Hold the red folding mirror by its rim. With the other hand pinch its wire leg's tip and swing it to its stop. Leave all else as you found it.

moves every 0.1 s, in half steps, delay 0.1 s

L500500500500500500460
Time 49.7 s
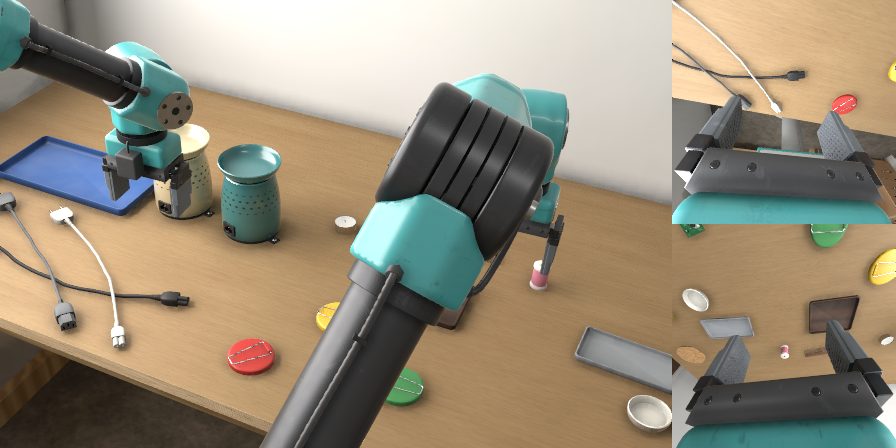C536 R562668472500600500408500538094 L437674507500600500592500462094

R483502500499504504500 L506502492502504494460
R456506502499508512500 L516504479504512485460
R429510501497512518500 L524506465504518478460
R410516503495518524500 L531510456507522470460
R395520503492522527500 L537514448511524466500
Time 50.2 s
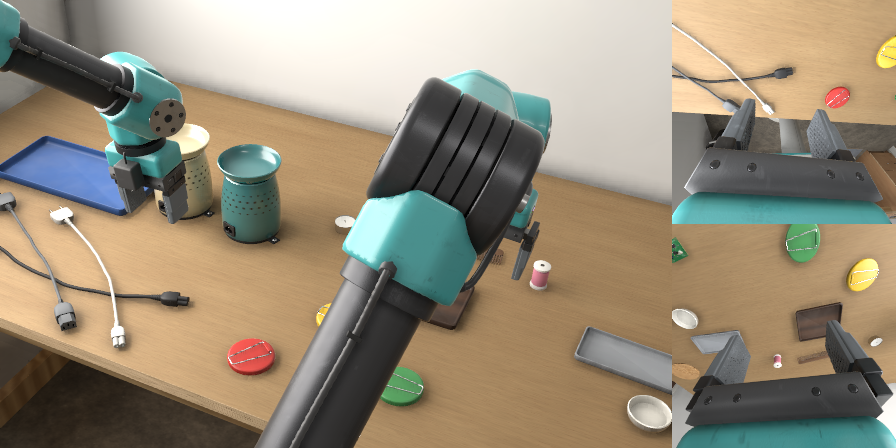C536 R551670472490600499411492545094 L441675502512599502587490452061

R386526502487526530500 L540520443512526464500
R386530502486528532500 L539522444515524466500
R386534502483528532500 L536526445517522470500
R392538501479528532500 L535530446518520473500
R393544502475528534500 L537534448521518476500
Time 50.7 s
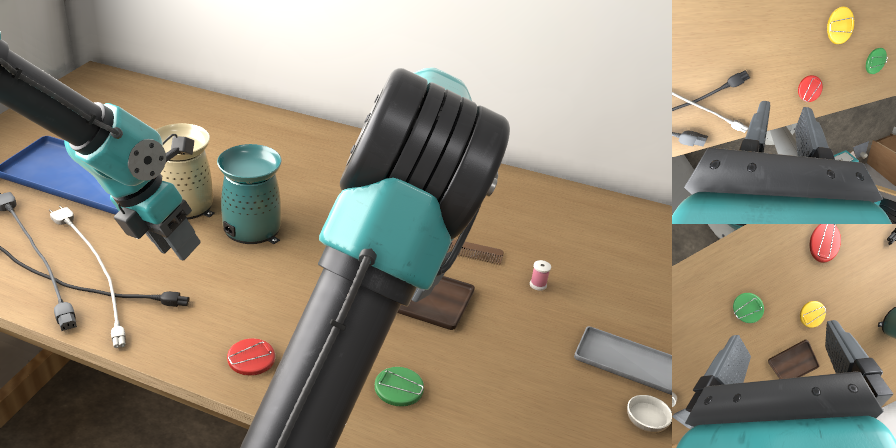C536 R521678473462592492430477567094 L452681487542590509569475432034

R398548503472528531500 L533536450523516480500
R400552503470528530500 L530540453525516484500
R404556501467530530500 L529546454528514489500
R409560501466532529500 L528548456529512494500
R419558501465528526500 L524546461527510498500
